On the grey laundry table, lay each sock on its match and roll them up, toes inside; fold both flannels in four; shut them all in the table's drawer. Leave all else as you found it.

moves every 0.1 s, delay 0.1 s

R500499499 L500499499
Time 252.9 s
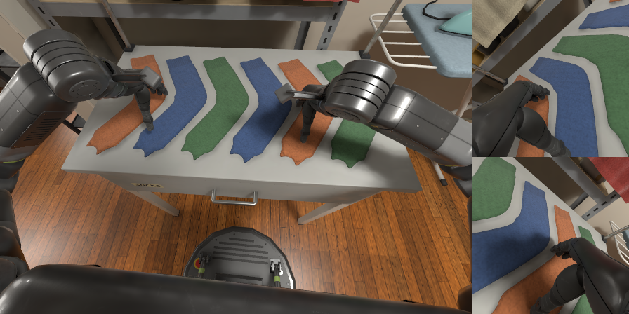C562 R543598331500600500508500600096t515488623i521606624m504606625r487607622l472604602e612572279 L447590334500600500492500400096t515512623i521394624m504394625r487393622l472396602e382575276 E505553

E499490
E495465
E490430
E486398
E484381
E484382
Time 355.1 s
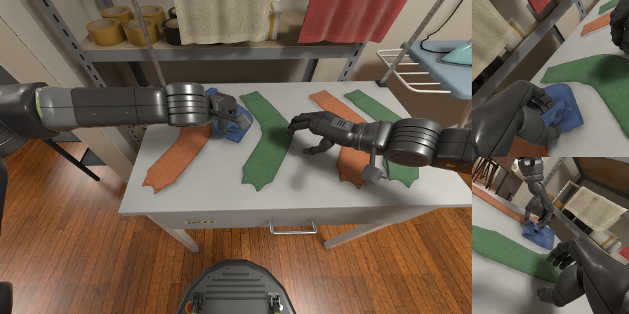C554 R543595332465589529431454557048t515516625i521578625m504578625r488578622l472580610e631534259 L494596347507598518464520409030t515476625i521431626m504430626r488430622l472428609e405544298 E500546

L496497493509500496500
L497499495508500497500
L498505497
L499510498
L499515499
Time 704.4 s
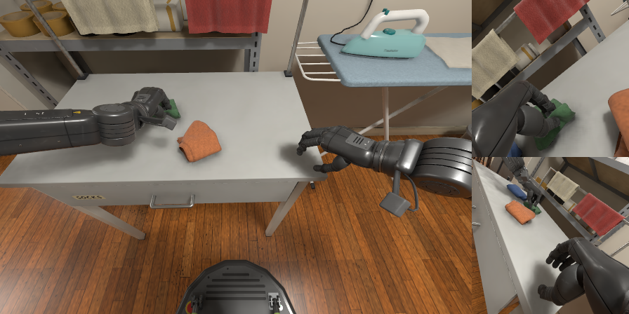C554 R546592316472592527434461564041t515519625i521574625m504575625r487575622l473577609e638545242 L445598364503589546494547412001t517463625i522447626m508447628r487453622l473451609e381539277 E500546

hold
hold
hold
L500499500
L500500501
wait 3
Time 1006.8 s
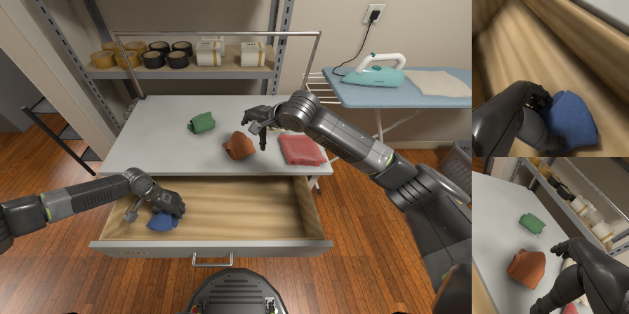C550 R514605364491598515450483585096t516488623i521604625m504606625r487607621l472604603e597584298 L433674322467594501406467503059t515491625i521416626m504418625r487417622l473416609e382582274 E500549

L505499499501500504500t500497500i500504500m500503500r500503500
L506498499501500504500t500497500i500503500l500503500
L506499499501500505500t500499500i500502500r500504500l500504500
L505499499500500505500t500493499i500504499m500502500r500506500l500506500
L505500499500500505500t500499500i500502500m500501500r500501500l500501500
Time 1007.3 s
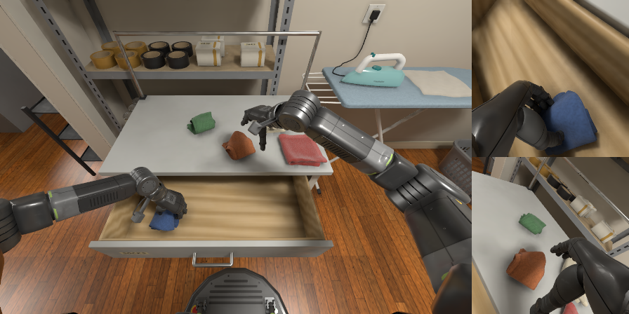C550 R514605364491598515450483585096t516488623i521604625m504606625r487607621l472604603e597584298 L435674322460592502408460503048t515486625i521422626m504422625r488424622l473422609e384583276 E500549

L506499499500500506500t500499500i501500500m500499500r500497500l500497500
L506500499500500506500i500499500m500499500
L505499499500500505500i500499500
L503499499500500504500
hold
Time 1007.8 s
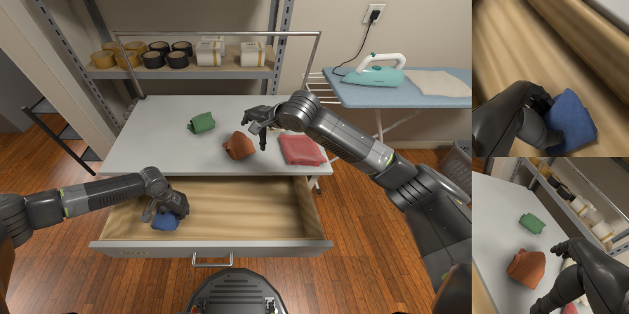C550 R514605364491598515450483585096t516488623i521604625m504606625r487607621l472604603e597584298 L437674322452588501412452503046t515484625i521423625m504423625r487422622l472420609e387584280 E500549

L501499499
hold
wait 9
L497499499
L493499499
L490499499
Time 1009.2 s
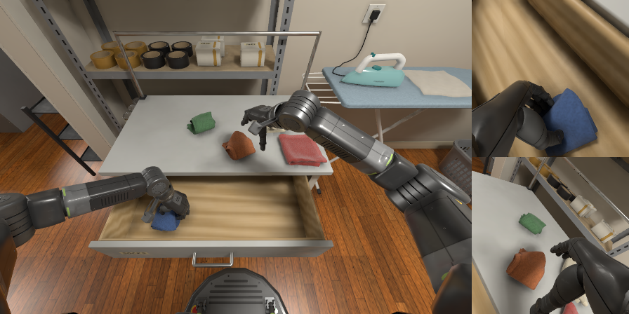C550 R514605364491598515450483585096t516488623i521604625m504606625r487607621l472604603e597584298 L437674321451587501413451503047t515484625i521423625m504423625r487422622l472420609e388584280 E500549

L488499500
L487499500
L486499499
L485499499
L485499499
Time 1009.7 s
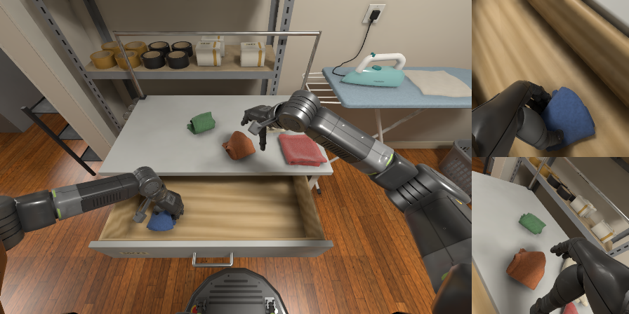C550 R514605364491598515450483585096t516488623i521604625m504606625r487607621l472604603e597584298 L431674321451587501413451503047t515484625i521423626m504423625r487422622l472420609e385583278 E500549

L485499500
L485499499
L486499499
L487499499
L489499500
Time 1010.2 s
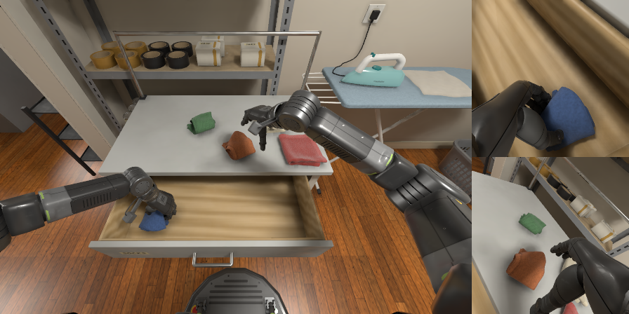C550 R514605364491598515450483585096t516488623i521604625m504606625r487607621l472604603e597584298 L424674321451587501413451503047t515484625i521423626m504423625r487422622l472420609e382581275 E500549

L491499500
hold
hold
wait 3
L501493499
L503487499
